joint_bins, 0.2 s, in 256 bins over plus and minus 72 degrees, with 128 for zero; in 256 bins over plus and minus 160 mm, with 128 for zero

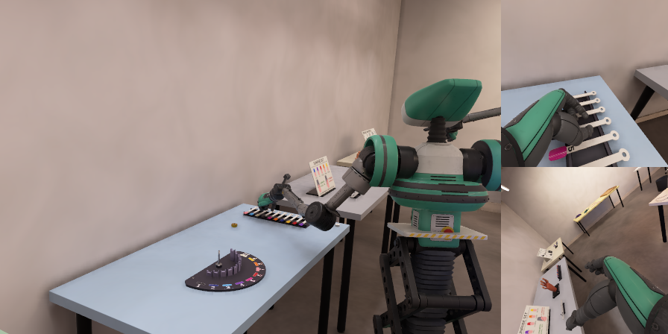R joints 10 137 33 141 -112 66 5, 478 -175 474, 85 40 -34, 38 -92 -12, 96, tips 15 -12 123, 21 106 124, 4 106 125, -13 107 122, -28 104 102. L joints 14 33 19 82 22 -47 56, 568 566 44, 54 -22 -81, -44 -89 -5, 6, tips 15 -32 124, 15 -61 126, 6 -44 74, -10 -40 66, -22 -39 60. Torso joints 221. Base. Camera -1498 676 677, 98 0 -20, 0 -100 4

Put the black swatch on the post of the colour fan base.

128 128 128 128 128 128 128 255 128 128 128 128 128 128 128 128 128 128 128 128 128 128 128 128 128 128 127 128 128 128 16 128 128 128 128 128 128 128 128 128 128 128 128 128 128 128 128 128 128 128
